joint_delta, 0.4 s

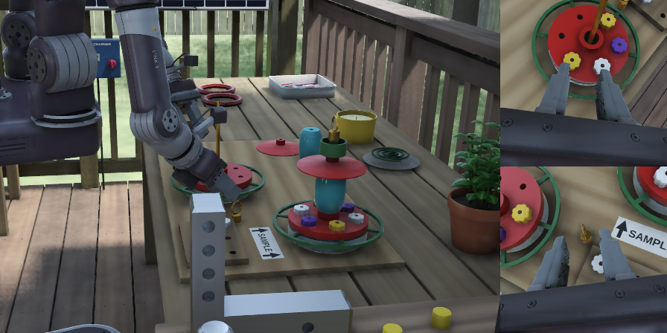R joints 68 3 62 103 -99 -45 -161, 306 -381 88, 66 22 -72, 30 -95 -1, 39. L joints -38 4 54 101 125 29 25, 341 -139 124, 22 -66 -72, -95 -31 0, 34. Torso joints 636. Camera -167 -1448 557, 42 84 -34, 90 -43 2

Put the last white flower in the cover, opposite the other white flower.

R527521523469535511478500 L500500501500500500499500
